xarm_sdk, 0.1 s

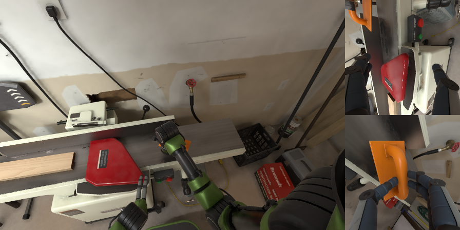R 530 -98 163, 56 -32 -77, 67 -38 64, 16, tips 0 -16 144, 12 17 146, -12 16 146. L 319 81 111, 75 -13 -65, -64 11 -76, 126, tips 0 75 145, 12 -74 147, -12 -74 147. Base. Camera 107 -8 948, 60 -11 -79, -18 -98 0
right.set_servo_cartesian([530.4, -98.2, 163.2, 140.1, 0.1, 60.3])
right.set_gripper_position(107)
right.move_thumb(0.0, -16.3, 144.4)
right.move_index(11.5, 16.9, 146.3)
right.move_middle(-11.5, 16.5, 145.9)
left.set_servo_cartesian([318.6, 81.2, 111.2, -130.3, -0.1, -99.9])
left.set_gripper_position(850)
left.move_thumb(0.0, 74.6, 145.5)
left.move_index(11.5, -74.1, 146.5)
left.move_middle(-11.5, -74.1, 146.5)
base.move(0.0, 0.0, 0.0)

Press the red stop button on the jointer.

right.set_servo_cartesian([529.3, -100.5, 163.7, 140.1, -0.1, 60.3])
right.set_gripper_position(9)
right.move_thumb(0.0, 13.5, 127.8)
right.move_index(11.5, -10.9, 132.4)
right.move_middle(-11.5, -10.3, 132.0)
left.set_servo_cartesian([317.9, 79.1, 111.8, -130.2, 0.0, -99.9])
left.move_thumb(0.0, 74.5, 145.8)
